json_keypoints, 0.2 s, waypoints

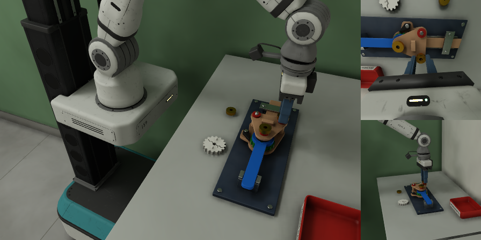R 562 -12 85, 0 0 -100, -21 98 0, 25. Base. Camera 629 -633 562, -37 66 -65, 88 48 -1
{"arm": {"points": [561.8, -11.9, 205.3, 566.3, -33.9, 85.3, 557.0, 10.1, 85.3]}, "base": [0.0, 0.0, 0.000]}

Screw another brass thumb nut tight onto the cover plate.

{"arm": {"points": [562.3, -12.0, 206.2, 564.0, -21.9, 86.2, 560.2, -2.2, 86.2]}}
